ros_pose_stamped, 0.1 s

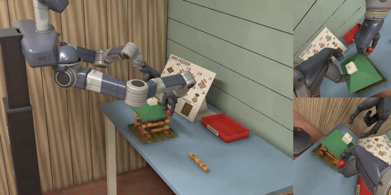R 572 -198 166, 0 0 -100, -12 99 0, 19, tips 14 29 124, 24 62 125, 6 64 125, -10 43 56, -22 41 51. L 533 -75 252, -1 1 -100, -100 -1 1, 58, tips 15 -10 124, 24 -83 126, 6 -83 125, -10 -40 66, -22 -39 60. Base. Camera -256 -1772 1021, 38 84 -40, 91 -41 1
right_pose: {position: {x: 0.5721, y: -0.1980, z: 0.1657}, orientation: {x: -0.058, y: 0.998, z: 0.000, w: 0.000}}
right_gripper: {position: 0.0187}
right_thumb: {thumb_x: 0.0138, thumb_y: 0.0293, thumb_z: 0.1237}
right_index: {index_x: 0.0239, index_y: 0.0620, index_z: 0.1247}
right_middle: {middle_x: 0.0059, middle_y: 0.0641, middle_z: 0.1250}
right_ring: {ring_x: -0.0100, ring_y: 0.0431, ring_z: 0.0558}
right_little: {little_x: -0.0217, little_y: 0.0415, little_z: 0.0511}
left_pose: {position: {x: 0.5335, y: -0.0746, z: 0.2516}, orientation: {x: -0.709, y: 0.705, z: 0.005, w: 0.000}}
left_gripper: {position: 0.0578}
left_thumb: {thumb_x: 0.0151, thumb_y: -0.0105, thumb_z: 0.1244}
left_index: {index_x: 0.0237, index_y: -0.0834, index_z: 0.1256}
left_middle: {middle_x: 0.0059, middle_y: -0.0832, middle_z: 0.1251}
left_ring: {ring_x: -0.0099, ring_y: -0.0400, ring_z: 0.0663}
left_little: {little_x: -0.0216, little_y: -0.0390, little_z: 0.0600}
base: {forward: 0.0000, left: 0.0000, turn_left: 0.000}

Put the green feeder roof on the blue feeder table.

right_pose: {position: {x: 0.5783, y: -0.2196, z: 0.1366}, orientation: {x: 0.020, y: 1.000, z: 0.001, w: -0.001}}
right_gripper: {position: 0.0032}
right_thumb: {thumb_x: 0.0158, thumb_y: 0.0453, thumb_z: 0.1187}
right_index: {index_x: 0.0225, index_y: 0.0552, index_z: 0.1224}
right_middle: {middle_x: 0.0057, middle_y: 0.0549, middle_z: 0.1212}
right_ring: {ring_x: -0.0101, ring_y: 0.0434, ring_z: 0.0556}
right_little: {little_x: -0.0211, little_y: 0.0408, little_z: 0.0517}
left_pose: {position: {x: 0.5364, y: -0.0808, z: 0.2315}, orientation: {x: -0.711, y: 0.703, z: -0.001, w: 0.001}}
left_gripper: {position: 0.0583}
left_thumb: {thumb_x: 0.0152, thumb_y: -0.0102, thumb_z: 0.1244}
left_index: {index_x: 0.0237, index_y: -0.0836, index_z: 0.1256}
left_middle: {middle_x: 0.0058, middle_y: -0.0834, middle_z: 0.1252}
left_ring: {ring_x: -0.0099, ring_y: -0.0400, ring_z: 0.0657}
left_little: {little_x: -0.0213, little_y: -0.0390, little_z: 0.0594}
base: {forward: -0.0002, left: -0.0002, turn_left: 0.000}
